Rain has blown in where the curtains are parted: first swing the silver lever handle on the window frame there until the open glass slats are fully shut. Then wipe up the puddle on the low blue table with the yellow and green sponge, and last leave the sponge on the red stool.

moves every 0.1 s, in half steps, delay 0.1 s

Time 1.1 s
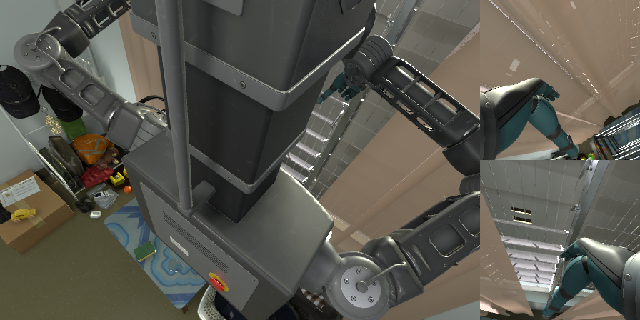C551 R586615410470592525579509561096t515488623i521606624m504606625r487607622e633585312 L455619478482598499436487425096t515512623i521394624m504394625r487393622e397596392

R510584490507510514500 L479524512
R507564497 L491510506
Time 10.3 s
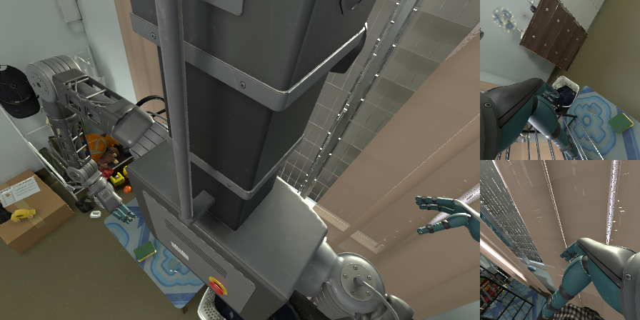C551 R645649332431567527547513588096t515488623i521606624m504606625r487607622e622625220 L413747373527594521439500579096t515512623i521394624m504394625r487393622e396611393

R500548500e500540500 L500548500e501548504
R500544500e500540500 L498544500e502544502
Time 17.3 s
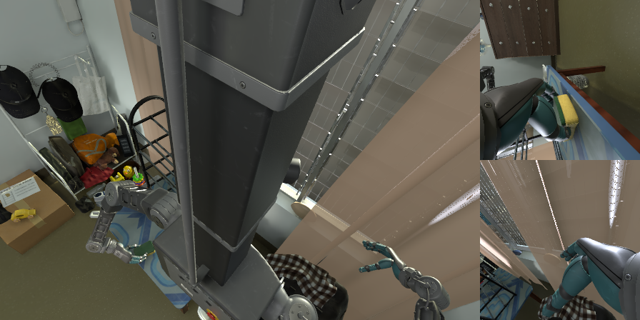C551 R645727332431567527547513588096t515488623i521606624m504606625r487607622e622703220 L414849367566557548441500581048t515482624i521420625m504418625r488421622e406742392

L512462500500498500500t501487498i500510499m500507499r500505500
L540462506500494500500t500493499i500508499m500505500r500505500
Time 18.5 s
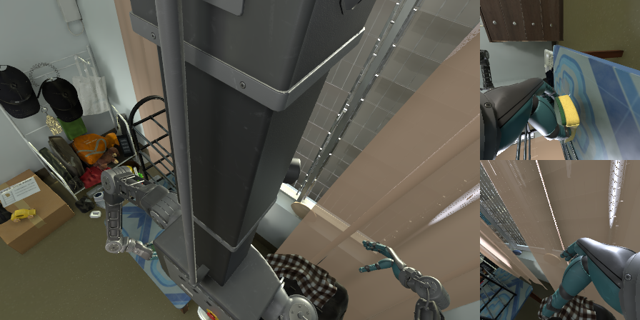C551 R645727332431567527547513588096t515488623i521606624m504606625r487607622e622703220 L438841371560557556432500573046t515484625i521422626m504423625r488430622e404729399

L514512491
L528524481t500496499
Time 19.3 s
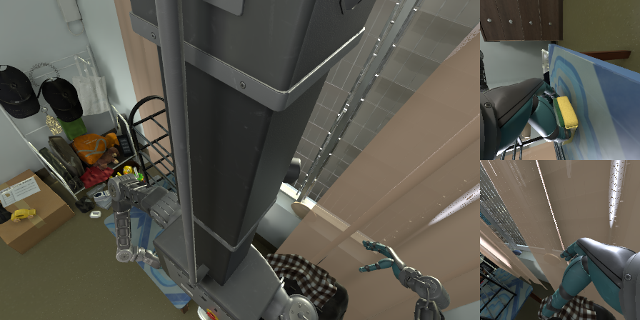C551 R645727332431567527547513588096t515488623i521606624m504606625r487607622e622703220 L451850362560557556432500573048t513486624i521423626m504423625r488430622e408739397

L551504459
L553504460
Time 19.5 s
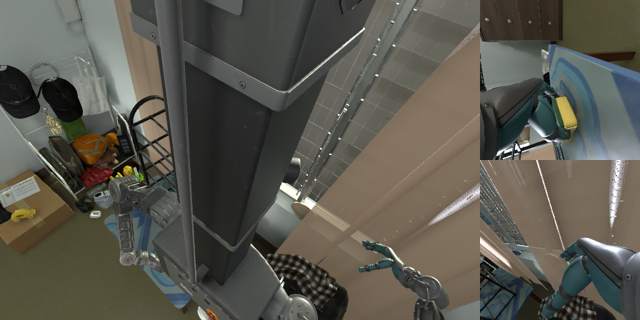C551 R645727332431567527547513588096t515488623i521606624m504606625r487607622e622703220 L457850358560557556432500573048t513486624i521423626m504423625r488430622e409742396

L551502461
L545502460
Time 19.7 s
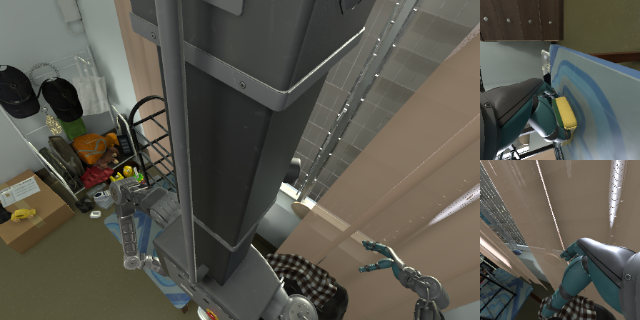C551 R645727332431567527547513588096t515488623i521606624m504606625r487607622e622703220 L461850355560557556432500573048t513486624i521424626m504423625r488430622e409743395

L524502454
L498502449
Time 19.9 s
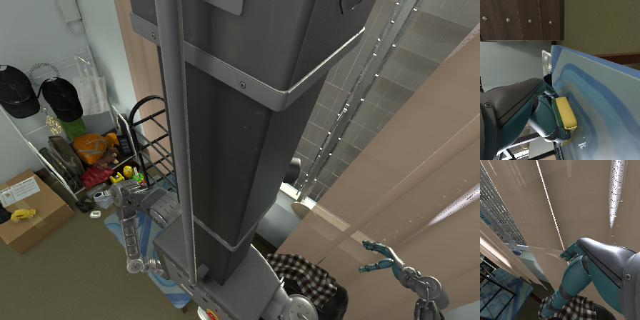C551 R645727332431567527547513588096t515488623i521606624m504606625r487607622e622703220 L465850351560557556432500573048t513486624i521424626m504423625r488430622e410745394

L473502454
L455502468e500510490
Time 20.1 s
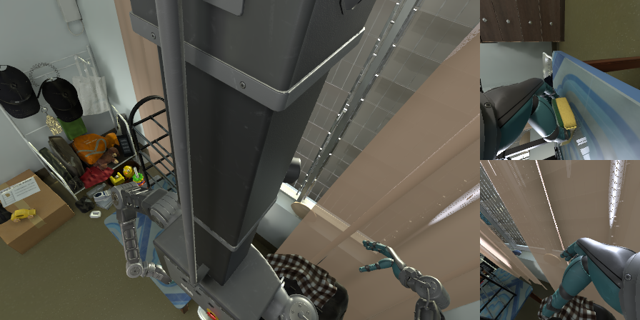C551 R645727332431567527547513588096t515488623i521606624m504606625r487607622e622703220 L464850346560557556432500573048t513486624i521424626m504423625r488430622e410747392

L448502496
L448502524
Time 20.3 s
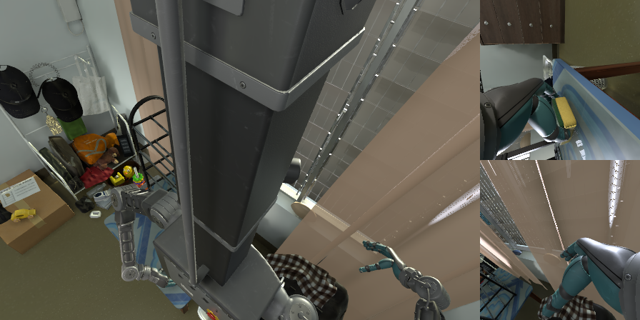C551 R645727332431567527547513588096t515488623i521606624m504606625r487607622e622703220 L460850343560557556432501573049t513486624i521422626m504422625r488430622e410748391

R500500502 L445500538i500503499
L447500542
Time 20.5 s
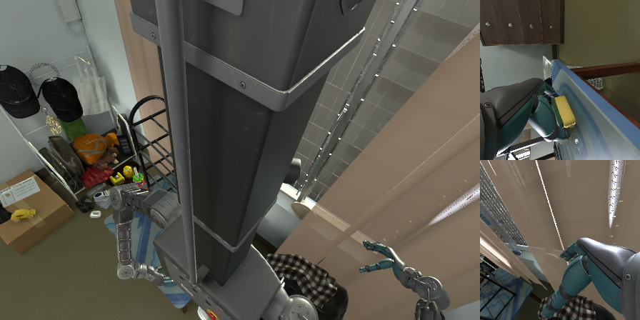C551 R645727332431567527547513588096t515488623i521606624m504606625r487607622e622703220 L455850345560557556432501573048t513485624i521422626m504422625r488430622e409747391

L447500542
L451496539500502500500
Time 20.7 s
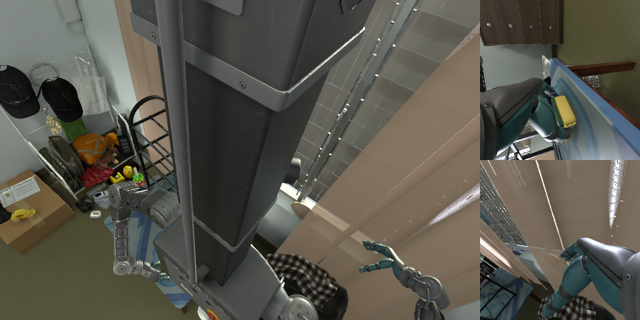C551 R645727332431567527547513588096t515488623i521606624m504606625r487607622e622703220 L449850350560557555432501573048t513485624i521422625m504422625r488430622e408745392

L463470533500508500500
L480444527500516500500
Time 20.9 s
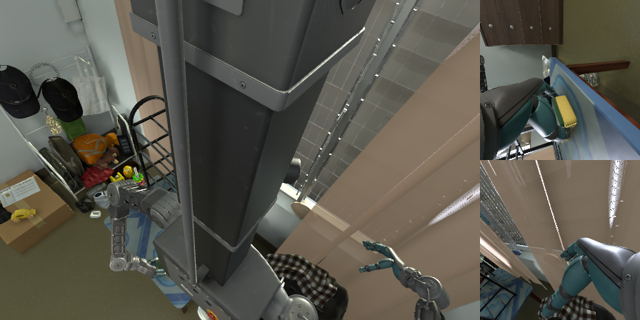C551 R645727332431567527547513588096t515488623i521606624m504606625r487607622e622703220 L445849353561557555433501574048t514485624i521422625m504422625r488430622e407743393

L506436522500524500500
L527442516500530500500
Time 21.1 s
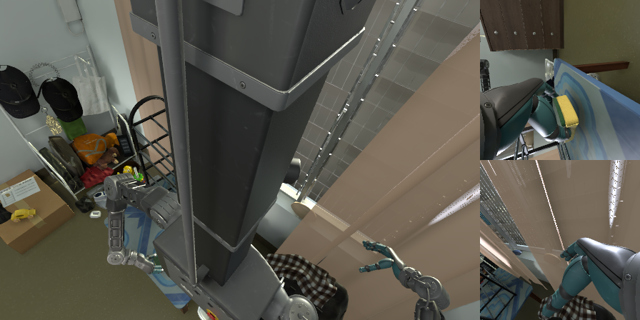C551 R645727332431567527547513588096t515488623i521606624m504606625r487607622e622703220 L444841356566557548441500581048t515485624i521422625m504422625r488430622e404732398

L543452511500534500500
L545460507498532500500
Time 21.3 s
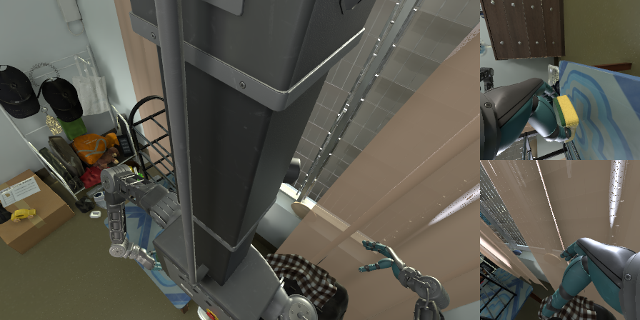C551 R645727332431567527547513588096t515488623i521606624m504606625r487607622e622703220 L447837357570557542448500586048t515485624i521422625m504422625r488430622e404728399

L537470508498526500500
L525480505498518500500
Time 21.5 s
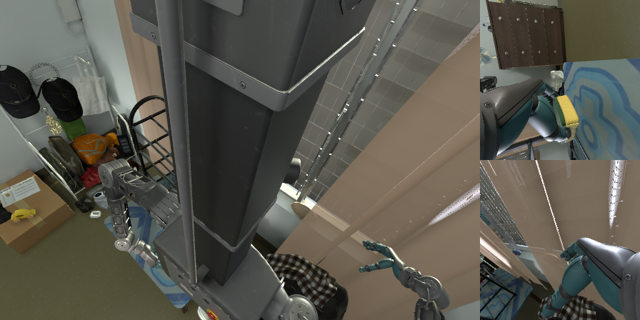C551 R645727332431567527547513588096t515488623i521606624m504606625r487607622e622703220 L452833358574558534459500591048t515485624i521422625m504422625r488430622e403721401

L514490503
L504498501500504498500
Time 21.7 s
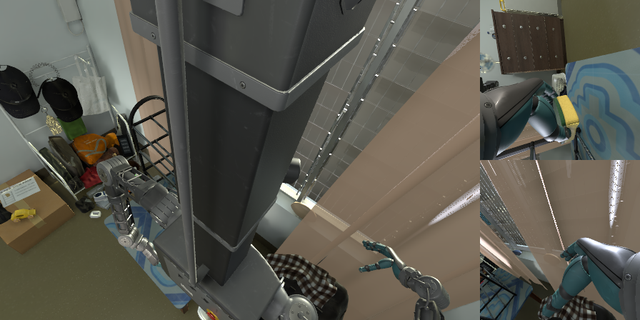C551 R645727332431567527547513588096t515488623i521606624m504606625r487607622e622703220 L454831358576558529464500593048t515485624i521422625m504422625r488430622e402717402

L500500498
hold
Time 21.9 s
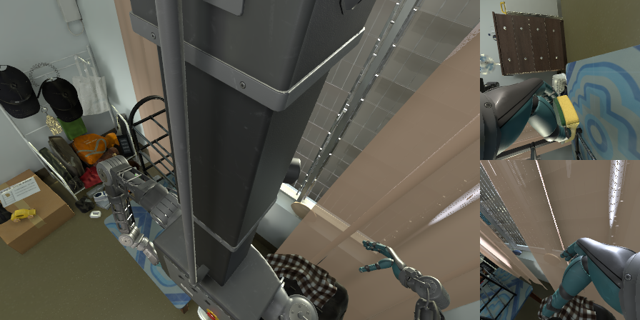C551 R645727332431567527547513588096t515488623i521606624m504606625r487607622e622703220 L454831358577557529465500594048t515485624i521422625m504422625r488430622e402717402

hold
B500505500
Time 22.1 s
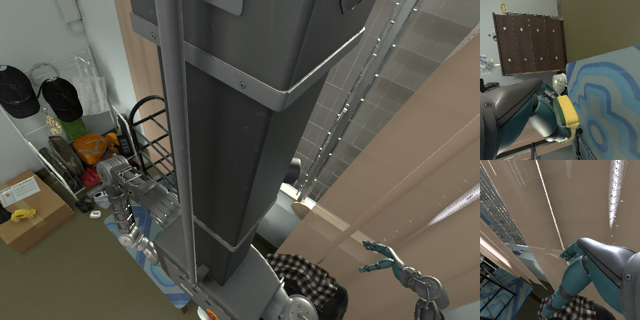C551 R645727332431567527547513588096t515488623i521606624m504606625r487607622e622703220 L455831358577557529465500594048t515485624i521422625m504422625r488430622e402717402

B500513500
B500522500
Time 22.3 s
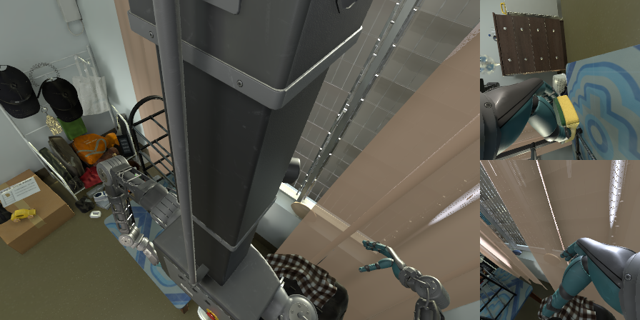C551 R644727333431568527547513588096t515488623i521606624m504606625r487607622e622703221 L454831358577557529465501594048t515485624i521422625m504422625r488430622e402717402

B500531500
B500540500
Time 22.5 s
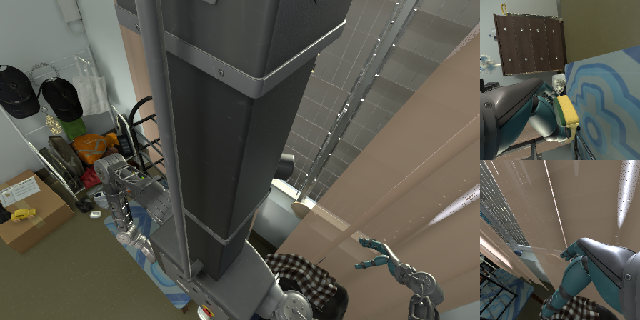C551 R638727337431567527547513588096t515488623i521606624m504606625r487607622e616703225 L448831363577557529465500594048t515485624i521422625m504422625r488430622e396717407

B500548500
B500554501
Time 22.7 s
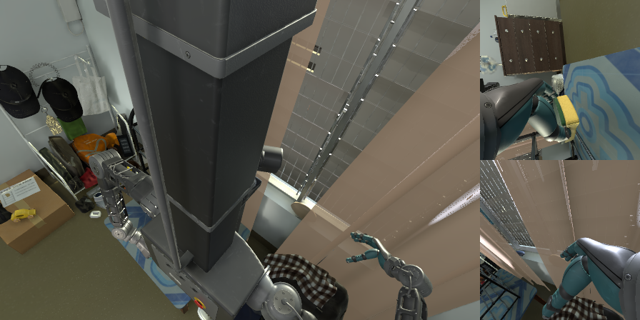C551 R633727341431568527547513588096t515488623i521606624m504606625r487607622e612703228 L443831367577557529465500594048t515485624i521422625m504422625r488430622e392717410

B500559501
B500564500
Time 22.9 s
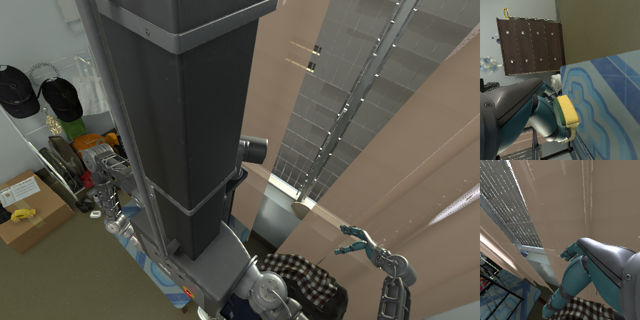C551 R623727349431567527546513588096t515488623i521606624m504606625r487607622e603703235 L433831374577557529465500594048t515485624i521422625m504422625r488430622e383717416

B500568500
B500570501
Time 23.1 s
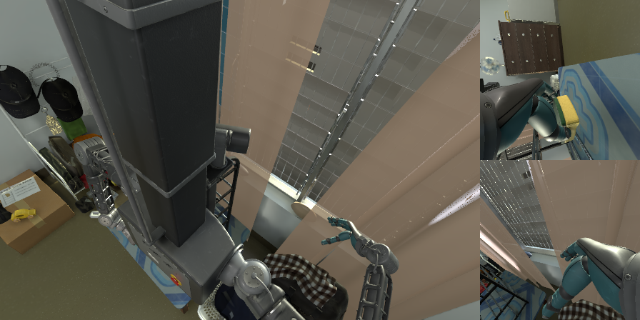C551 R609727360431568527546513588096t515488623i521606624m504606625r487607622e586703248 L419831385577557529465500594048t515485624i521422625m504422625r488430622e366717429

B501570501
B501570500
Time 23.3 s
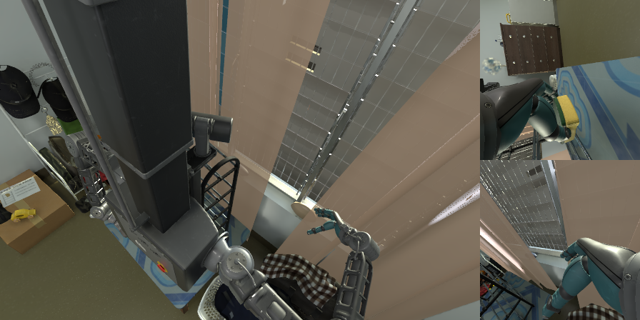C551 R599727367431567526546513588096t515488623i521606624m504606625r487607622e580703253 L409831392577557529464500593048t515485624i521422625m504422625r488430622e360717433

B500569500
B500566500
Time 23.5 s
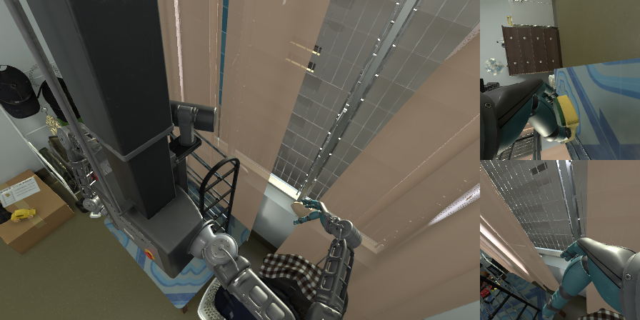C551 R588727376431567527546513588096t515488623i521606624m504606625r487607622e569703262 L397831402577557529464500593048t515485624i521422625m504422625r488430622e348717443

B500562501
B500557501
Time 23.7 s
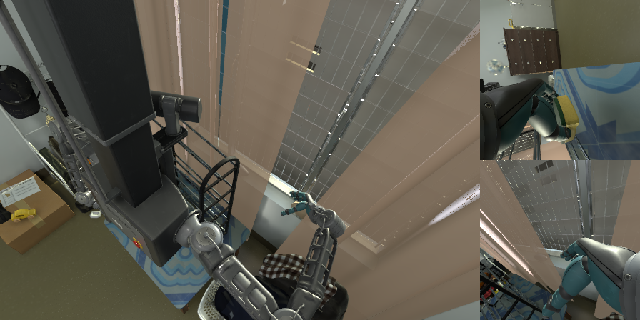C551 R573727387431567526546513588096t515488623i521606624m504606625r487607622e552703275 L383831412577557529464500593048t515485624i521422625m504422625r488430622e331717455

B501550500
B501543500
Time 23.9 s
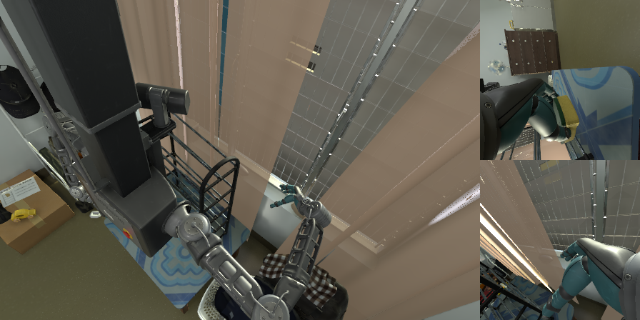C551 R567727392431567526546513588096t515488623i521606624m504606625r487607622e547703278 L376831417577557529464500593048t515485624i521422625m504422625r488430622e326717459

B500535500
B500527500
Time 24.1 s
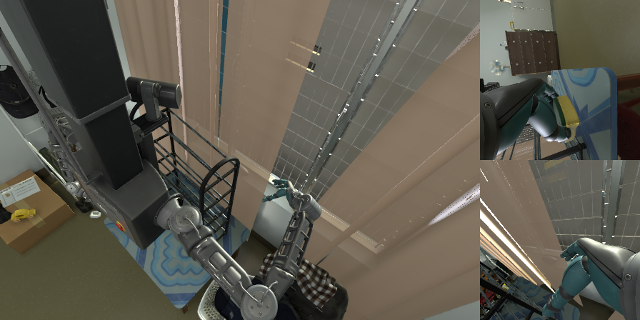C551 R560727398431567526546513588096t515488623i521606624m504606625r487607622e540703284 L369831423577557529464500593048t515485624i521422625m504422625r488430622e319717465

B500518500
B500509500
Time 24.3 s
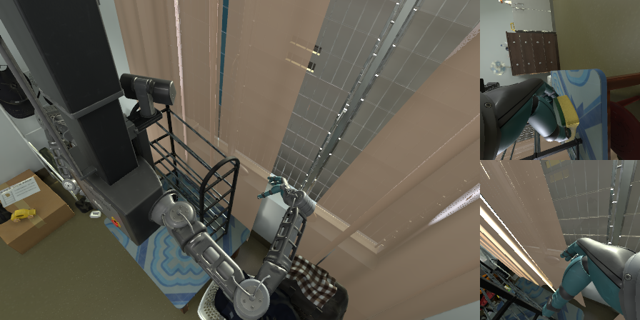C551 R555727401431567526546513588096t515488623i521606624m504606625r487607622e533703289 L364831426577557529464500593048t515485624i521422625m504422625r488430622e312717469

B500505496
B500508486
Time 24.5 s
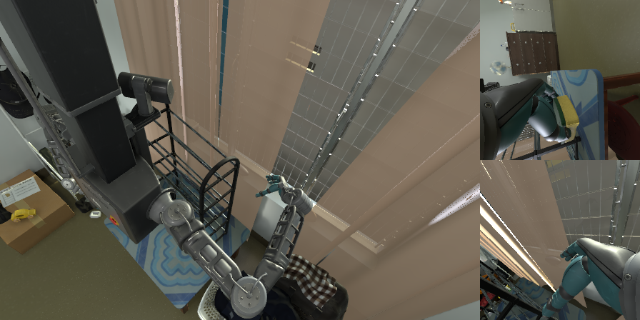C551 R554727402431567526546513588096t515488623i521606624m504606625r487607622e533703290 L364831427577557529464500593048t515485624i521422625m504422625r488430622e312717470

B500516472
B500525458
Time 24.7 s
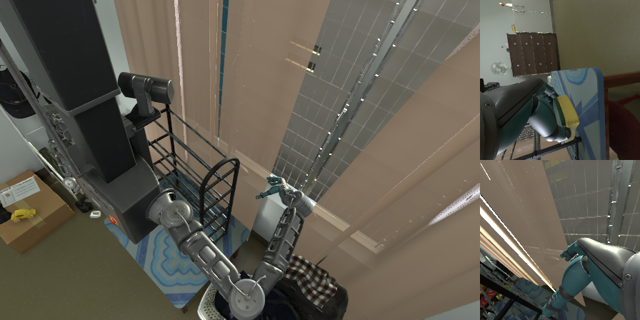C551 R554727399432568528549513586096t515488623i521606624m504606625r487607622e530703288 L365831428578557527467501594048t515485624i521422625m504422625r488430622e312717472

B499532447
B497538438
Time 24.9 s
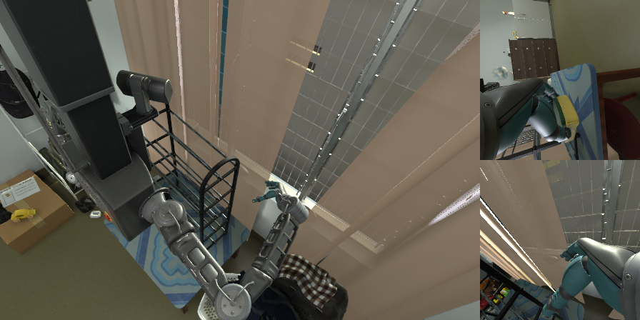C551 R550727393434567533554513583096t515488623i521606624m504606625r487607622e521703285 L363831436579557522473500596048t515485624i521422625m504422625r488430622e314717481

B495543431
B493545426
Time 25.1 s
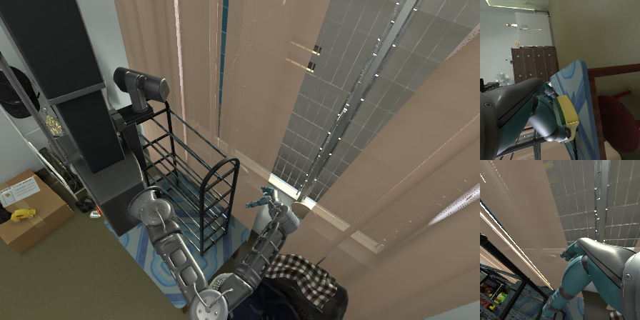C551 R542727383439568541564513576096t515488623i521606624m504606625r487607622e496703278 L362831448581557512485500599048t515485624i521422625m504422625r488430622e320717502

B490546423
B487545424
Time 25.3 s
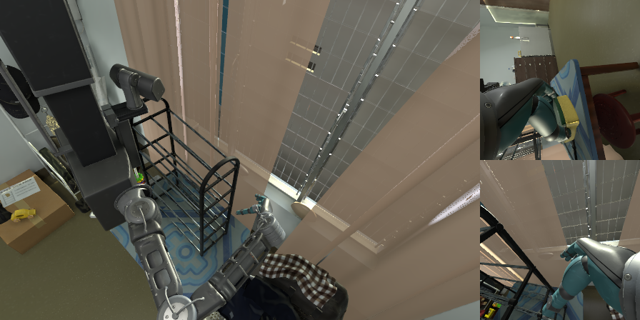C551 R535727376442567546570513570096t515488623i521606624m504606625r487607622e486703276 L361831457582557505494500600048t515485624i521422625m504422625r488430622e322717510

B485543427
L500500498 B485538432
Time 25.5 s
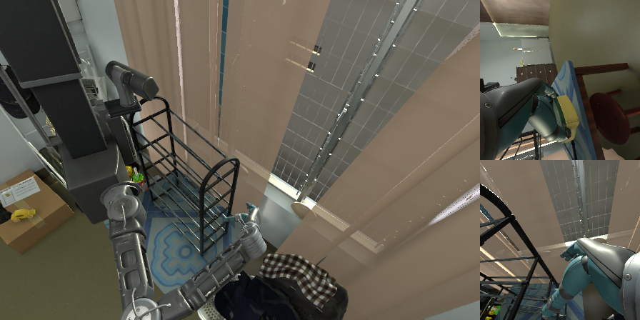C551 R524727367448567552578513561096t515488623i521606624m504606625r487607622e464703273 L360831467582557495505500600048t515485624i521422625m504422625r488430622e329717524

B485533439
B486526449
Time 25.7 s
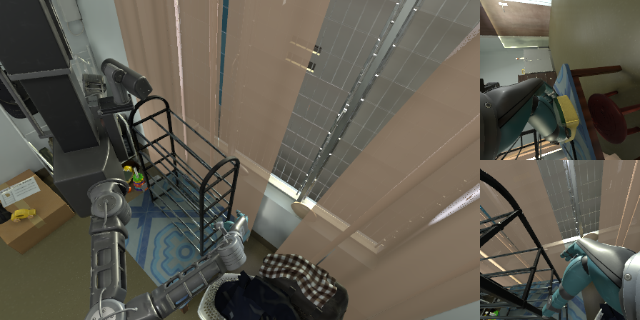C551 R511727357454567558585513551096t515488623i521606624m504606625r487607622e435703272 L360831476581557486517500598048t515485624i521422625m504422625r488430622e338717540

B488520461
B492513474
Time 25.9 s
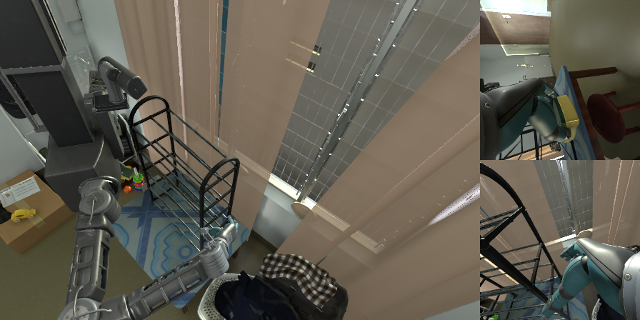C551 R505727354457567560587513547096t515488623i521606624m504606625r487607622e427703272 L360831480580557481522500597048t515485624i521422625m504422625r488430622e340717544

B496506487
hold
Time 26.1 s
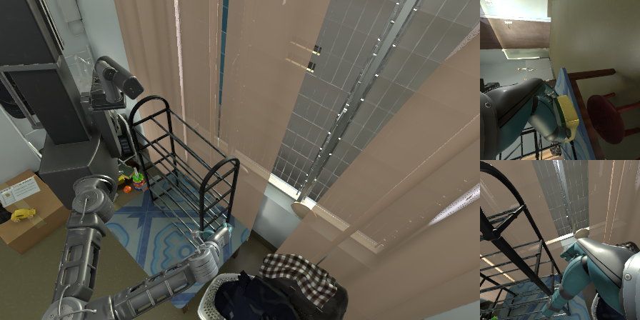C551 R501727351459567562589513544096t515488623i521606624m504606625r487607622e419703273 L360831482579557479526500597048t515485624i521422625m504422625r488430622e343717548

hold
hold
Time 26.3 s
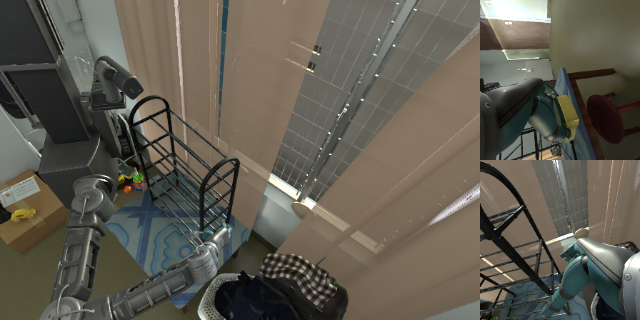C551 R501727351460567562589513544096t515488623i521606624m504606625r487607622e417703272 L361831482579557479526500597048t515485624i521422625m504422625r488430622e344717548

hold
hold
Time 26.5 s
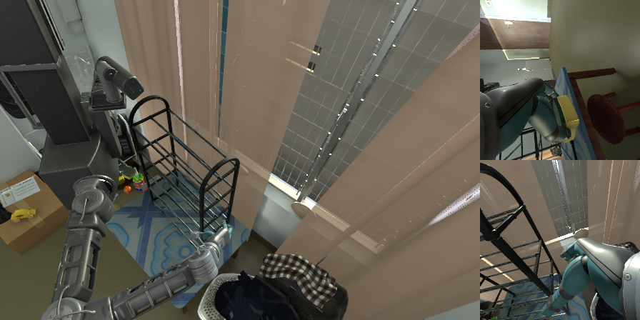C551 R501727351459567562589513544096t515488623i521606624m504606625r487607622e418703272 L361831482579557479526500597048t515485624i521422625m504422625r488430622e344717548

hold
hold
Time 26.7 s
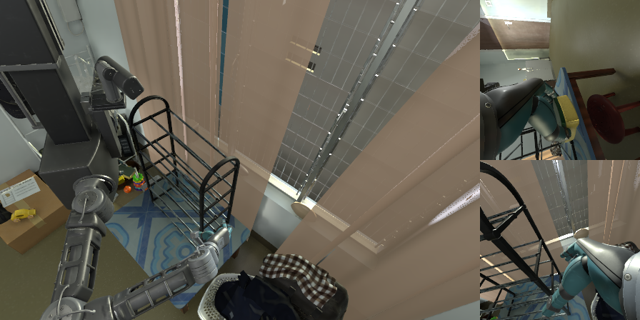C551 R501727351459567562589513544096t515488623i521606624m504606625r487607622e418703272 L361831482579557479526500597048t515485624i521422625m504422625r488430622e344717548

L506522499500504500500
L514548501500510500500
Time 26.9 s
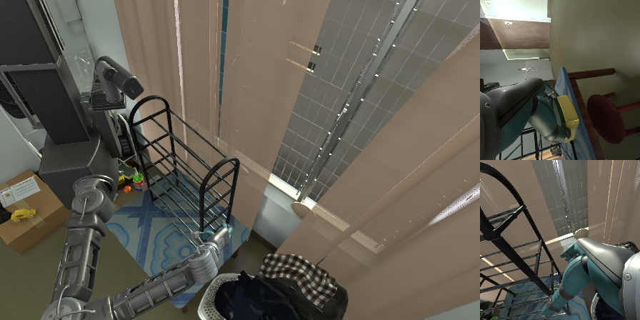C551 R501727351459567562589513544096t515488623i521606624m504606625r487607622e418703272 L361832482579557478527500596048t515485624i521422625m504422625r488430622e344719548

L522576500500516500500
L526592501500520500500
